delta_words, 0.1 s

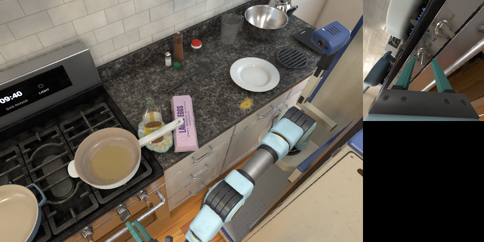R -194 1042 237, -67 5 74, 40 86 30, 44. Camera 1895, 0 82 58, 100 0 0

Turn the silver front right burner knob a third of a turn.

R right 27 up 6 near 26 tipaway 0
